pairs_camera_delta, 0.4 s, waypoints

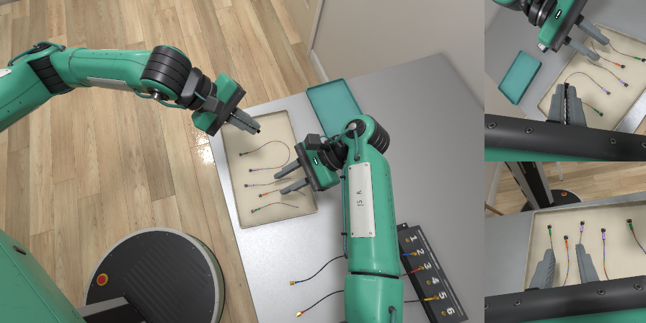R 97 51 643, -68 47 56, -31 -88 36, 30. L 22 -76 588, 74 37 57, -60 74 30, 4. Camera 685, -6 -35 -93

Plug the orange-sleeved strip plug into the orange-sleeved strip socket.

R: position x=-1 y=+0 z=+2 rotation rx=+0.0 ry=-0.1 rz=-0.2 | L: position x=+1 y=+1 z=-1 rotation rx=-0.4 ry=+0.0 rz=-1.8 grip=-4
